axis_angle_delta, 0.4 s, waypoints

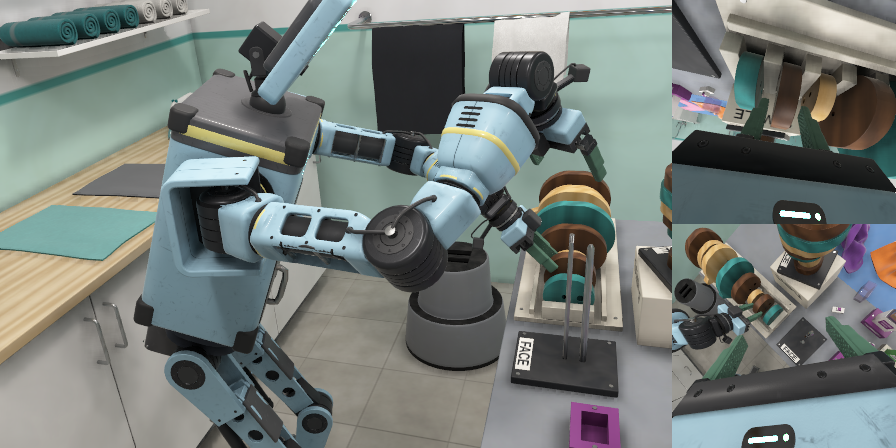R 612 -180 378, 44 37 -82, 64 -77 0, 110. L 644 19 89, 67 -19 -71, 27 96 0, 42. Base. Camera 341 -1202 765, -11 90 -42, 99 7 -10

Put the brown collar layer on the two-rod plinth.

right position: 0.0 -0.2 -0.1
left position: 1.3 -0.3 -1.3; rotation: 0.05 -0.91 -0.42 0.3
base: 0.0 0.0 0.0
